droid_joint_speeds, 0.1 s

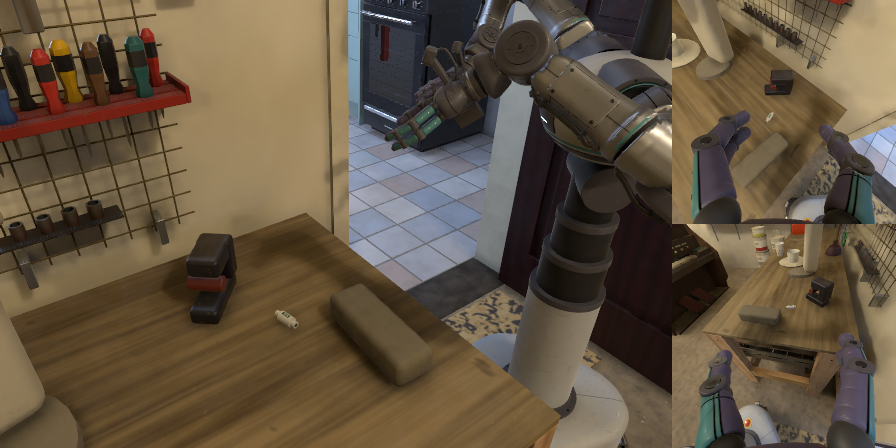R joints 142 40 42 137 -4 14 33, 305 -9 273, 44 79 -43, 87 -48 0, 83, tips 0 -50 96, 8 49 97, -8 49 97. L joints 140 86 71 120 81 69 -56, 362 311 341, 80 -6 -59, -6 -100 2, 56, tips 0 35 96, 8 -33 97, -8 -33 97. Torso joints 254. Camera 327 932 588, 16 -83 -54, -98 -18 -2

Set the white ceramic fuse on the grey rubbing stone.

[0.00, 0.00, 0.00, 0.00, 0.00, -0.01, 0.00, 0.00, 0.000, 0.000, 0.000, 0.000, 0.000, 0.000, 0.000, 0.000, 0.000, -0.47, -0.44, -0.37, -0.72, 0.16, -0.83, -0.91, 0.49, 0.000, -0.018, 0.000, 0.000, 0.031, 0.000, 0.000, 0.031, 0.000, 0.000]
